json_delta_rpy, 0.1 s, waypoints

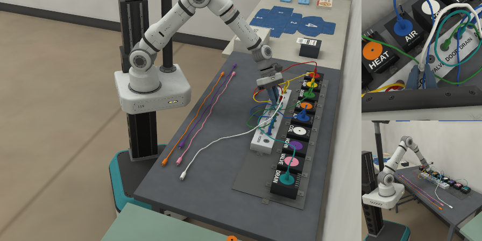R 418 523 77, 55 16 -82, 28 -96 0, 12. Base. Camera 1651 -252 994, -78 21 -59, 26 96 0

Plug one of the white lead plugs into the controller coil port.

{"arm": {"position": {"x": -7.8, "y": 11.5, "z": 0.1}, "rotation": {"roll": -0.2, "pitch": 0.0, "yaw": -0.1}, "grip": 0.00}}
